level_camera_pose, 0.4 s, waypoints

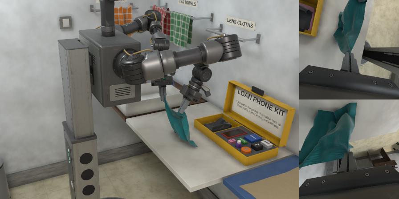R 159 677 1446, -46 86 -21, 44 1 -90, 2. L 78 683 1605, 8 92 -39, -89 -11 -44, 2. Base. Camera 1648, 0 39 92, 100 -1 0
R540669612454586479544501410002 L520671651508592461411489456002 B500500500

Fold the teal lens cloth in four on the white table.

R543653609444579474543501410005 L522655649508595471411494456005
